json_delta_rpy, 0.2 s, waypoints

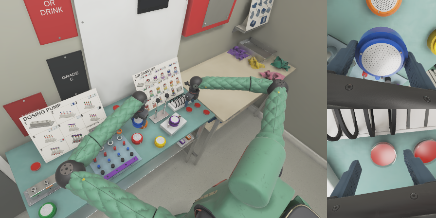R 705 -459 67, 0 0 -100, 9 -100 0, 70. L 747 -15 129, 0 0 -100, -93 -37 0, 75. Base. Camera 130 460 1152, 44 -49 -75, -64 -76 12

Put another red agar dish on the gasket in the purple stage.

{"right": {"position": {"x": -9.5, "y": -0.9, "z": -21.9}, "rotation": {"roll": 0.0, "pitch": 0.1, "yaw": 0.0}}, "left": {"position": {"x": -0.2, "y": 0.1, "z": 0.6}, "grip": 0.62}}
